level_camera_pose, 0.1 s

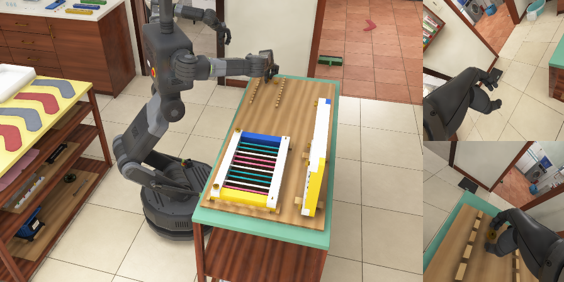R 296 1144 1989, 0 100 0, 44 0 90, 40, tips 15 19 125, 24 74 125, 6 74 125, -10 40 66, -22 39 59. L 49 1031 2235, 0 100 0, -73 0 -69, 29, tips 15 -25 125, 23 -69 125, 6 -69 126, -10 -41 66, -22 -39 60. Base. Camera 1171, -2 63 78, 100 3 0
R574786747500600500544500590040t500500500i500500500m500500500r500500500l500500500 L512758809500600500427500431029t500500500i500500500m500500500r500500500l500500500 B500500500

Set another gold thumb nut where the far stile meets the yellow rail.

R574786747500600500544500590026t500506500i500495500m500495500r500500499 L512758809500600500427500431040t500506500i500495500m500494500l500500499
